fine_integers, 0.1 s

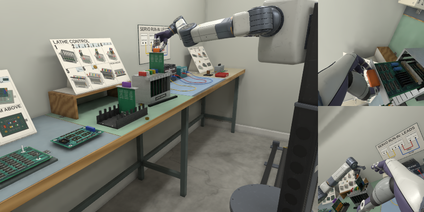R 470 -204 1233, 2 97 -23, 95 5 31, 96, tips 15 -12 123, 21 106 124, 4 106 125, -13 107 122, -28 104 102. L 720 258 1130, -23 62 -75, -94 -34 1, 27, tips 14 -18 124, 14 -75 125, 7 -45 62, -10 -43 56, -22 -42 51. Base. Camera -468 1159 1216, 76 -58 -29, -61 -79 -1
46983,-20449,123254,-11943,-16326,-13161,9600,1494,-1206,12306,2111,10565,12424,395,10633,12532,-1255,10669,12163,-2814,10437,10222,71995,25780,112952,-21378,15149,8138,2684,1404,-1807,12424,1376,-7457,12509,668,-4525,6249,-996,-4342,5574,-2210,-4193,5091,0,0,0

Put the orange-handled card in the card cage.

46948,-20452,123269,-11941,-16328,-13164,9600,1492,-1200,12307,2112,10562,12425,393,10631,12533,-1256,10666,12164,-2814,10434,10224,71902,25744,111251,-21373,15151,8132,1149,1805,-6207,10724,2176,-3157,10709,670,-4527,6240,-1007,-4358,5560,-2173,-4201,5099,-4,10,-1
